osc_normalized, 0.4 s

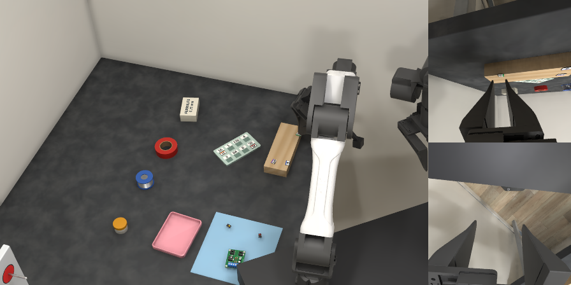R 224 -94 910, -10 -5 -99, -1 100 -5, 75. L 506 124 827, 53 48 -70, -69 73 -2, 19. Camera -657 665 2192, 65 -17 -74, -32 -95 -7

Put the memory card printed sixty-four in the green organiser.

[0.000, -0.002, 0.001, 0.000, 0.000, 0.000, -1.00, -0.017, 0.010, -0.065, 0.020, 0.032, -0.001, 0.50]
